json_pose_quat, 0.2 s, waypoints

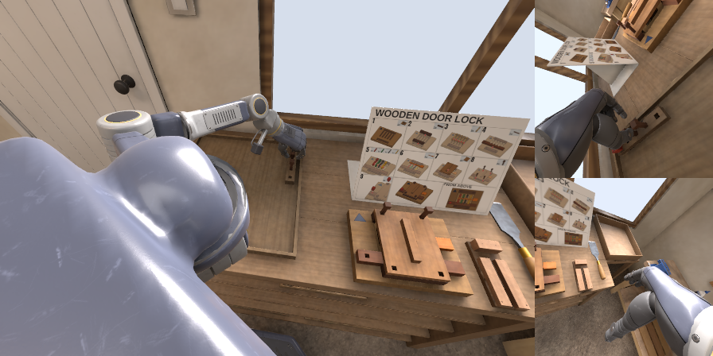R 530 -239 330, 0 0 -100, 100 0 0, 96, tips 15 -12 123, 21 106 124, 4 106 125, -13 107 122, -28 104 102. L 480 470 96, 23 18 -96, -68 73 -3, 11, tips 15 -28 124, 15 -65 125, 6 -44 74, -10 -40 66, -22 -40 59. Base. Head 54 49. Camera 79 64 644, 38 52 -76, 81 -59 0
{"right": {"position": [0.530, -0.239, 0.330], "rotation": [0.000, -0.707, -0.707, 0.001], "gripper": 0.096, "thumb": [0.015, -0.012, 0.123], "index": [0.021, 0.106, 0.124], "middle": [0.004, 0.106, 0.125], "ring": [-0.013, 0.107, 0.122], "little": [-0.028, 0.104, 0.102]}, "left": {"position": [0.480, 0.470, 0.096], "rotation": [0.142, -0.364, 0.920, 0.039], "gripper": 0.011, "thumb": [0.015, -0.028, 0.124], "index": [0.015, -0.065, 0.125], "middle": [0.006, -0.044, 0.074], "ring": [-0.010, -0.040, 0.066], "little": [-0.022, -0.040, 0.059]}, "base": [0.000, 0.000, 0.000], "head": [0.940, 0.863]}

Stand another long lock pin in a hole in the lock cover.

{"left": {"position": [0.481, 0.469, 0.091], "rotation": [0.143, -0.369, 0.918, 0.036], "thumb": [0.015, -0.029, 0.124], "middle": [0.006, -0.044, 0.073], "little": [-0.021, -0.039, 0.059]}, "head": [0.937, 0.863]}
